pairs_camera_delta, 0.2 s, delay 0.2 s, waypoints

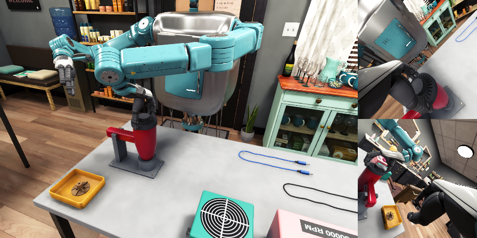R -375 -96 668, 15 99 6, 33 1 -94, 18, tips 15 23 124, 15 70 125, 7 43 74. L -115 0 635, -2 87 49, -39 44 -81, 79, tips 16 0 125, 24 -94 125, 6 -94 125. Base. Camera 518, 1 -88 -48

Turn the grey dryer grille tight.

R: position x=+0 y=+1 z=+0 rotation rx=+0.0 ry=+0.0 rz=-0.1 grip=+1 thumb thumb_x=+0 thumb_y=+0 thumb_z=+0 index index_x=+1 index_y=+0 index_z=+0 middle middle_x=+0 middle_y=+0 middle_z=+0 | L: position x=+0 y=+0 z=+0 rotation rx=-1.3 ry=+33.3 rz=+18.0 grip=-15 thumb thumb_x=+1 thumb_y=-29 thumb_z=-1 index index_x=-1 index_y=+14 index_z=+1 middle middle_x=+0 middle_y=+12 middle_z=+0 | base forward=+0 left=+0 turn_left=+0.0
